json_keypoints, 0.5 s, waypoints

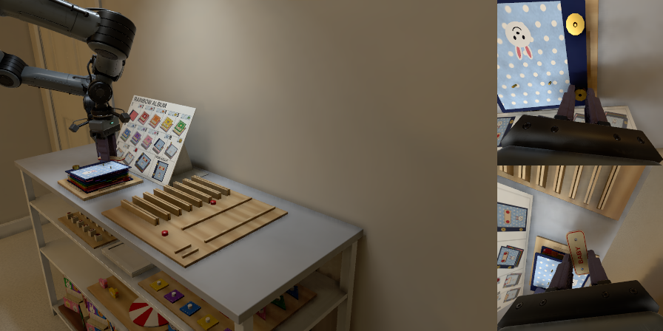R 382 -150 151, 0 0 -100, -87 -50 0, 30. L 459 71 72, 0 0 -100, 26 97 0, 22. Base. Camera -175 -1346 555, 67 66 -34, 70 -71 -1
{"right": {"points": [382.1, -150.4, 270.8, 403.7, -137.8, 150.7, 360.2, -162.9, 150.8]}, "left": {"points": [459.4, 71.5, 192.2, 464.6, 91.5, 72.2, 453.9, 51.2, 72.2]}, "base": [0.0, 0.0, 0.000]}

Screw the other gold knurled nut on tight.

{"right": {"points": [381.6, -149.6, 270.5, 402.0, -137.7, 150.5, 360.9, -161.3, 150.5]}, "left": {"points": [458.9, 71.2, 192.5, 476.6, 77.3, 72.5, 440.9, 64.8, 72.6]}, "base": [0.0, -0.2, 0.000]}
